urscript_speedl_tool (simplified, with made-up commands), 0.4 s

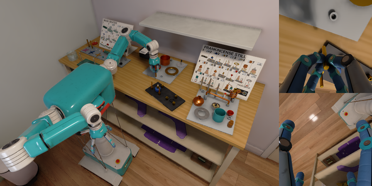R -252 768 458, 0 100 0, 48 0 88, 126, tips 0 -73 123, 72 0 123, 0 72 123, -72 0 123. L 64 820 1080, 10 100 -2, 88 -7 47, 4, tips 0 9 123, 9 0 123, 0 -8 123, -8 0 123. Base. Camera 1798, -5 70 71, 100 8 0

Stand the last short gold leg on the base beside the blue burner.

right: speedl(in_tool([0.000, 0.000, 0.000, 0.00, 0.00, 0.00]), a=5)
right: rq_move(0)
right: set_thumb([0.000, 0.000, 0.000])
right: set_index([0.000, 0.000, 0.000])
right: set_middle([0.000, 0.000, 0.000])
right: set_ring([0.000, 0.000, 0.000])
left: speedl(in_tool([-0.186, 0.003, 0.043, 0.03, -0.01, 0.16]), a=5)
left: rq_move(255)
left: set_thumb([0.000, 0.000, 0.000])
left: set_index([0.000, 0.000, 0.000])
left: set_middle([0.000, 0.000, 0.000])
left: set_ring([0.000, 0.000, 0.000])
set_base([0.000, 0.000, 0.000])
